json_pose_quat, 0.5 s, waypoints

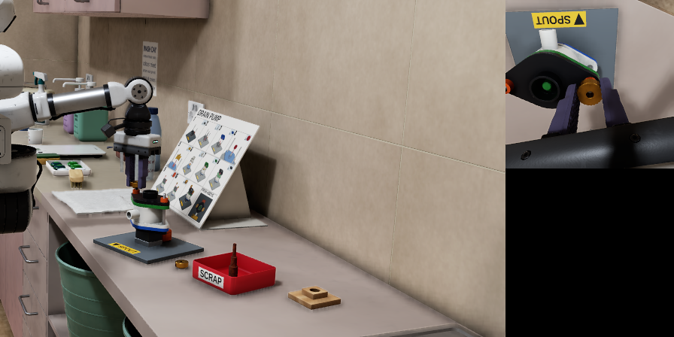R 620 265 1065, 1 -1 -100, -45 89 -1, 26. Base. Camera -60 -1390 1434, 51 84 -18, 86 -51 6
{"arm": {"position": [0.620, 0.265, 1.065], "rotation": [0.003, -0.233, 0.972, -0.003], "gripper": 0.026}, "base": [0.000, 0.000, 0.000]}

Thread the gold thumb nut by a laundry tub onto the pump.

{"arm": {"position": [0.620, 0.265, 1.061], "rotation": [0.004, 0.044, 0.999, -0.002], "gripper": 0.041}}
